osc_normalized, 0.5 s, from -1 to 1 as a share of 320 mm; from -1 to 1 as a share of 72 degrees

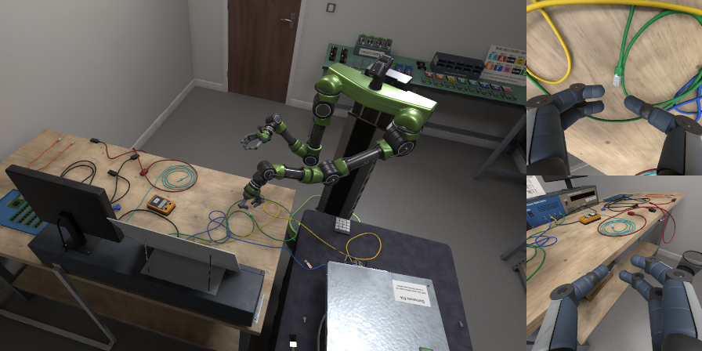R 431 -471 980, 87 -36 -35, -38 -92 0, 22, tips 0 -17 146, 12 31 147, -12 13 147. L 706 -189 908, 2 -1 -100, 97 -26 2, 24, tips 0 21 129, 12 -20 131, -12 -20 131. Base. Camera 1472 408 2107, -58 -41 -70, -64 76 8

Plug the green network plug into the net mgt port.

[0.000, 0.000, 0.000, 0.000, 0.000, 0.000, 0.65, 0.000, 0.000, 0.000, 0.000, 0.000, 0.000, 0.000, 0.000, 0.000, -0.029, -0.026, -0.106, 0.011, 0.031, -0.028, 0.61, 0.000, 0.000, 0.000, 0.000, 0.000, 0.000, 0.000, 0.000, 0.000, 0.000, 0.000, 0.000]
